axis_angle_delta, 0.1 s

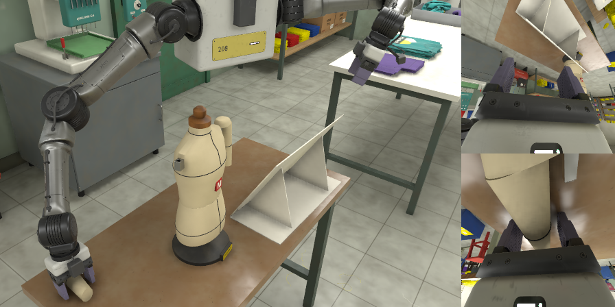R 339 -667 15, 16 4 -99, -24 97 0, 64. L 363 257 419, -21 -27 -94, 76 -65 2, 78. Base. Camera 1152 -762 877, -70 49 -53, 56 83 3

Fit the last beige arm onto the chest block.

right position: 0.0 0.0 -0.1; rotation: -0.29 0.05 0.96 0.1; gripper: 2.8
left position: 0.0 0.0 0.0; rotation: 0.10 -0.98 -0.17 0.1
